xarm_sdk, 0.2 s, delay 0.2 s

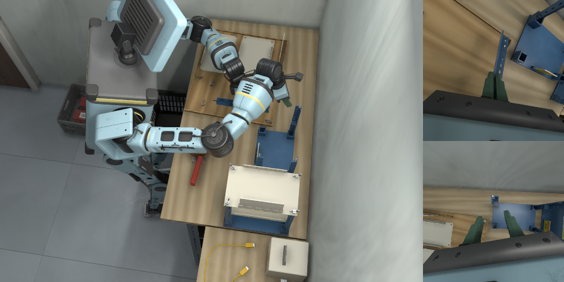R 632 -116 316, 41 -2 -91, 4 -100 4, 46. L 501 12 101, 27 -24 -93, -5 -97 24, 3. Base. Camera 298 -1035 1778, 2 46 -89, 100 -8 -2
right.set_servo_cartesian([631.9, -115.9, 315.7, 177.6, -24.3, 3.3])
right.set_gripper_position(354)
left.set_servo_cartesian([501.0, 12.0, 101.4, 165.7, -15.9, 0.9])
left.set_gripper_position(20)
base.move(0.0, 0.0, 0.0)

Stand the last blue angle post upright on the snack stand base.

right.set_servo_cartesian([535.0, -94.4, 354.2, 171.4, -28.0, 30.8])
left.set_servo_cartesian([491.2, -9.5, 144.0, 156.9, 5.4, 15.6])
left.set_gripper_position(0)
base.move(0.0, -0.2, 0.0)
